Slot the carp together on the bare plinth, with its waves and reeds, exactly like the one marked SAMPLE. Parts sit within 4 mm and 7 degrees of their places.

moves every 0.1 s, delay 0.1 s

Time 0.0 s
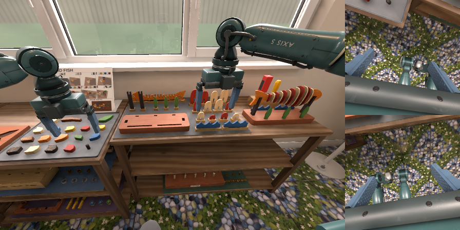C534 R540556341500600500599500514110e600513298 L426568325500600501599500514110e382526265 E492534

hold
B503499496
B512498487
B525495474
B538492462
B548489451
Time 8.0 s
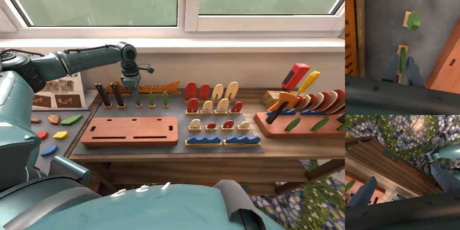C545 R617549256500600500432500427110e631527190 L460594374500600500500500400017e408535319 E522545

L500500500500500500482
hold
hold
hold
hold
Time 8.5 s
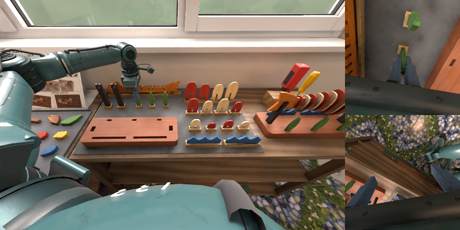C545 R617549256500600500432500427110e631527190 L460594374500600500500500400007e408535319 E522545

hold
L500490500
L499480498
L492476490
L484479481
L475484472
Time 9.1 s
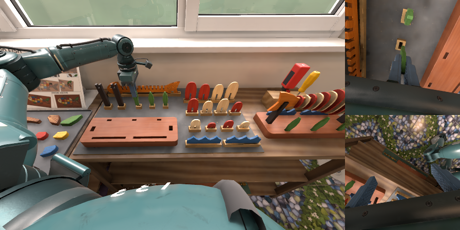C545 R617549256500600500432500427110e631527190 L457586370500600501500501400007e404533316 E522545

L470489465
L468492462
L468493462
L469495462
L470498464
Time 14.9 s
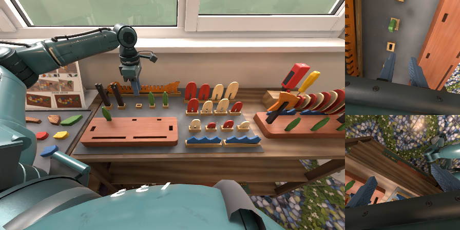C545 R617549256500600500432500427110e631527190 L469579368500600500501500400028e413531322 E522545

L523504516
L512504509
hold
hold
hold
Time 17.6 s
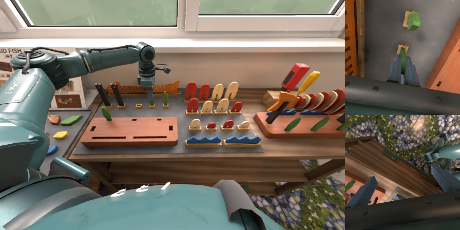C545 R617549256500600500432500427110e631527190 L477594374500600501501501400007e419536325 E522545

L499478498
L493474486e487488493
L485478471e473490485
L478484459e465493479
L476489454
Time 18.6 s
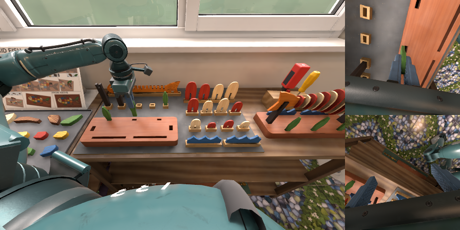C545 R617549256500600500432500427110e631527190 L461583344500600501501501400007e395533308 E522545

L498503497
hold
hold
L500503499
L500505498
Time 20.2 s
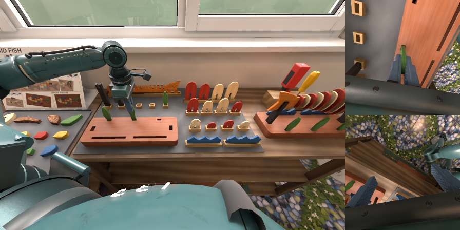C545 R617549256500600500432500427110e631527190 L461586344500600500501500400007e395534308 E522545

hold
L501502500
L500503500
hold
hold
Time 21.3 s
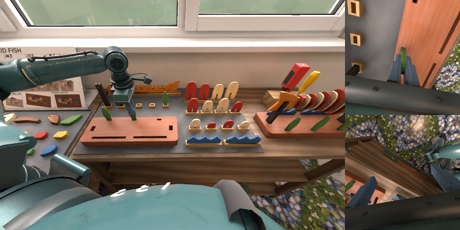C545 R617549256500600500432500427110e631527190 L461591343500600501501501400007e395536308 E522545

hold
hold
L500502500500500500510
hold
hold
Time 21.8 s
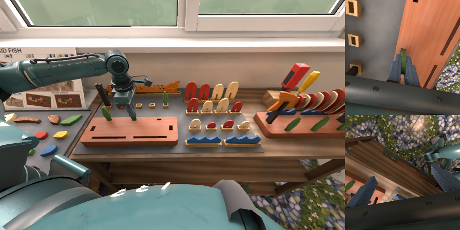C545 R617549256500600500432500427110e631527190 L461592343499600501501501400017e395536308 E522545

hold
L500498500
L500489500
L500479501
L500474501
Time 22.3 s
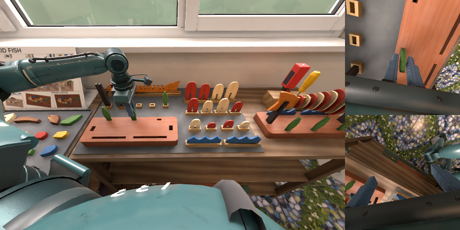C545 R617549256500600500432500427110e631527190 L461588343500600501501501400017e395535308 E522545

L502474502499500500511
L511477510e511490511
L521481520e520488519
L531490528
L536498533
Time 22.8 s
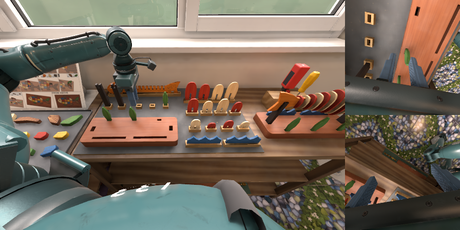C545 R617549256500600500432500427110e631527190 L469577351500600500501500400028e403530315 E522545

L538503535
L538505536501500499500
L539505536
L537505534e544496518
L531506528501500500500e539499514
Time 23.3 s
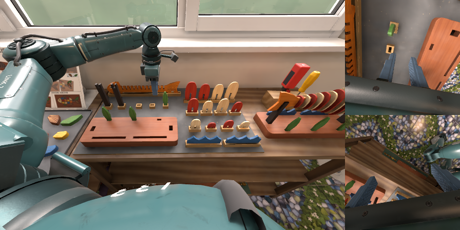C545 R617549256500600500432500427110e631527190 L489579368500600500501500400028e426529327 E522545

L522506520e527501508
L511505510
L503502504
hold
hold
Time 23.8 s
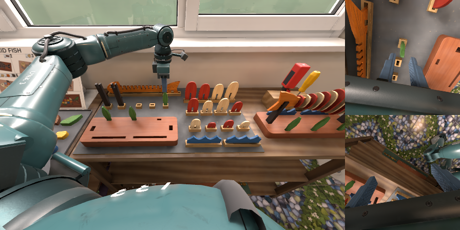C545 R617549256500600500432500427110e631527190 L495580374500600500501500400028e433530330 E522545

L501511500
L501521501
L500525501
L500522501501500500490
L500520500
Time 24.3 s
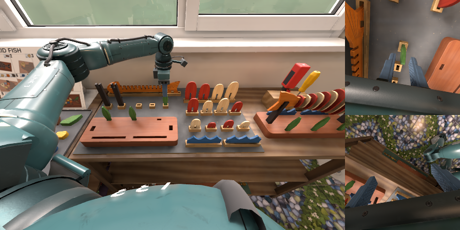C545 R617549256500600500432500427110e631527190 L495589374500600501501501400028e433534330 E522545

L500517499500500500500
L500510500
L500504500
hold
L500500500500500500482
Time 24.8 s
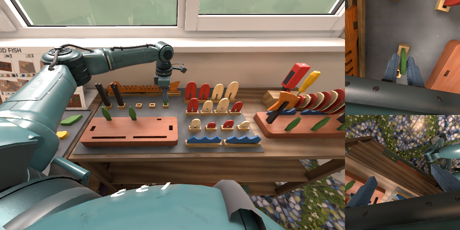C545 R617549256500600500432500427110e631527190 L495594374500600501501501400018e433536330 E522545

hold
hold
hold
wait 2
L500489500
L500479498
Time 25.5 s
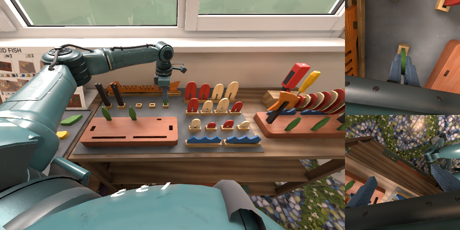C545 R617549256500600500432500427110e631527190 L495594374500600501501501400007e433535330 E522545

L497475487e490487497
L495478473e481488494
L492484460e474490491
L491489453
L490493450
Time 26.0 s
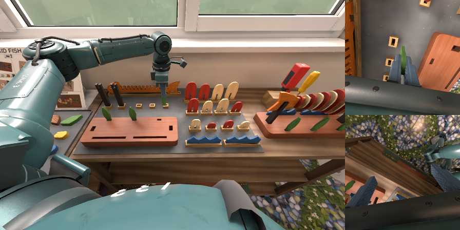C545 R617549256500600500432500427110e631527190 L493584362500600502501502400007e423530327 E522545

L490495452
L493502465
L496508480
L499508491
hold
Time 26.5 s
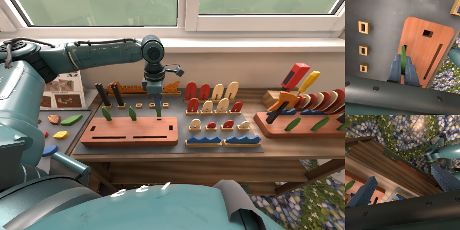C545 R617549256500600500432500427110e631527190 L489584344500600501501501400007e416531323 E522545

hold
hold
L500503500
L500505501
L500505501
L500503500
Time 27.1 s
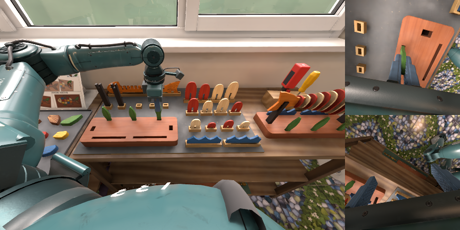C545 R617549256500600500432500427110e631527190 L489586344500600501501501400007e416532324 E522545

L500502499
L500502498
L500502497
L500502496
L500502496
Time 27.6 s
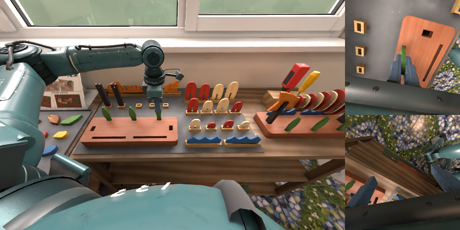C545 R617549256500600500432500427110e631527190 L489586343500600502501502400007e416532323 E522545

L500502498
L500502499
L500502500
L499502501
hold
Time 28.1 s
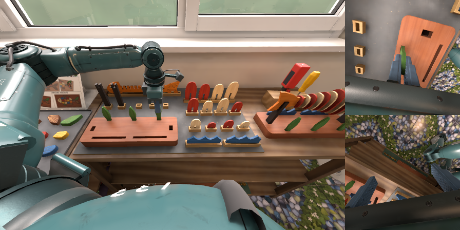C545 R617549256500600500432500427110e631527190 L489586343500600501501501400007e416532323 E522545

L499502500
L500502500
L500502500
hold
hold
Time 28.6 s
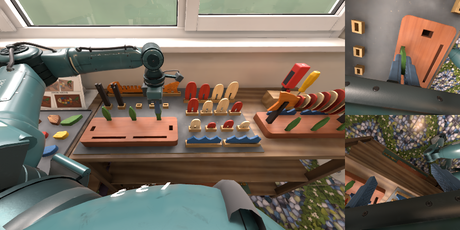C545 R617549256500600500432500427110e631527190 L489587343500600501501501400007e416533323 E522545

hold
L500504500
L500509500
L501512500
L501511500500501500500
L501507500
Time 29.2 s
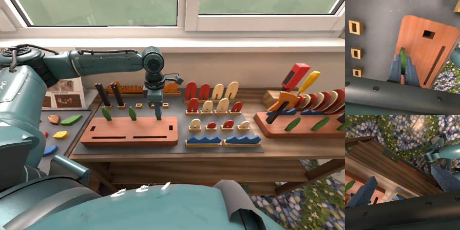C545 R617549256500600500432500427110e631527190 L489591343500600501501501400007e416534324 E522545

hold
hold
L500502500499500499510
hold
L500502500500500500500
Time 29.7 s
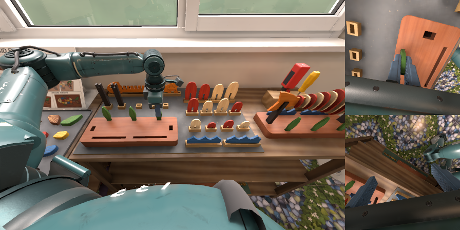C545 R617549256500600500432500427110e631527190 L489592343500600500500500400017e416535324 E522545

hold
L500498500
L500489501e501492500
L500479501
L500474500
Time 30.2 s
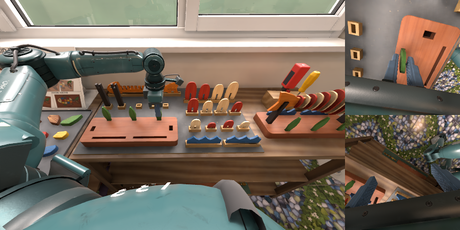C545 R617549256500600500432500427110e631527190 L489588343500600501500501400017e416533324 E522545

L502475499500500500511
L511477494
L521481488
L533491481
L540503477e535496513
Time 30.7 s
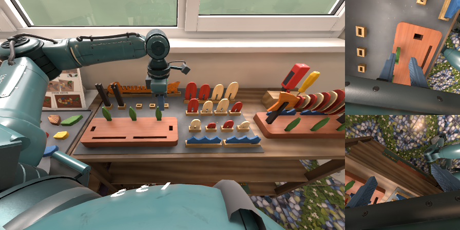C545 R617549256500600500432500427110e631527190 L497578339500600501500501400028e422529326 E522545

L544512474e538499513
L543514475e540500511
L543515475e541502509
L543514475e542505507
L543514475e545504504
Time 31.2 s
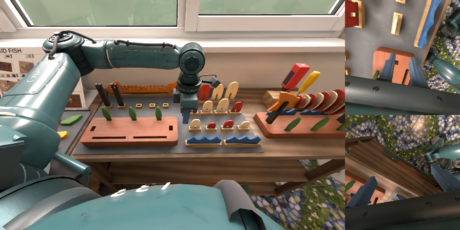C545 R617549256500600500432500427110e631527190 L519585325500600501500501400028e444529331 E522545

L541514476
L533514480
L523511486500499499500
L512507494
hold
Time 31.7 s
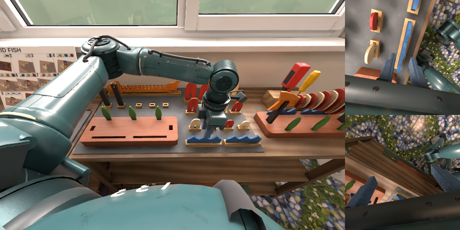C545 R617548256500600500432500427110e631527190 L534590316500600501501501400028e460531331 E522545

L500500500
hold
L500501500
L499511500
L498521500500500501490
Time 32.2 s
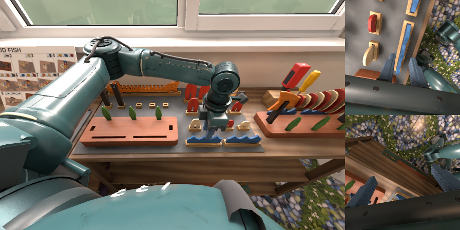C545 R617548256500600500432500427110e631527190 L534592316500600501501501400028e460532332 E522545

L497524500
L499520500
L500511500
L500504500
hold
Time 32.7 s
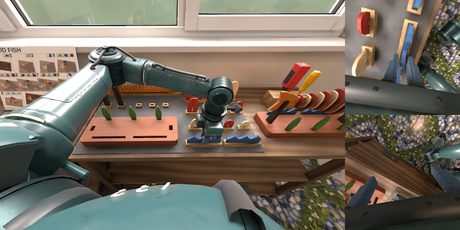C545 R617548256500600500432500427110e631527190 L534600316500600501501501400018e461536332 E522545

L500500500500500500482
hold
hold
hold
hold
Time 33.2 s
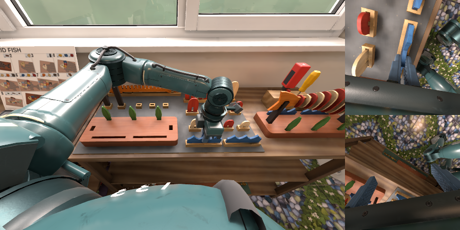C545 R617548256500600500432500427110e631527190 L534600316500600501501501400007e461536332 E522545

hold
L500489500
L498478500
L489470501e488481500
L479470501
L464479502
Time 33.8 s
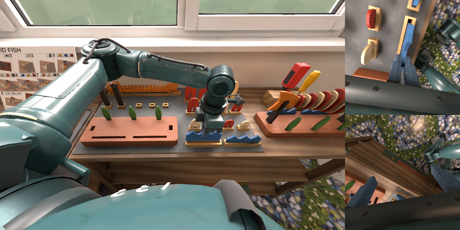C545 R617548256500600500432500427110e631527190 L529589317500600501501501400007e456530332 E522545

L453491503
L447499503
L446501503
L446501503e444502487
L447500503e444499482
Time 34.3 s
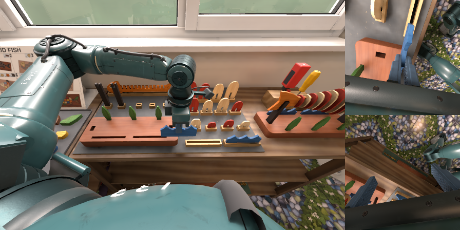C545 R617549256500600500432500427110e631527190 L503588318500600501501501400007e428531328 E522545

L447501503
L450502502
L463505502
L478509501
L491507501
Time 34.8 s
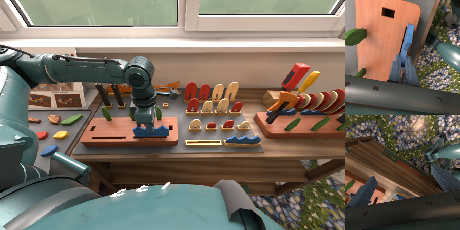C545 R617549256500600500432500427110e631527190 L482590320500600501501501400007e407533318 E522545

hold
L500500500
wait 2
L500501499
L500503498
L500504499
L500503500
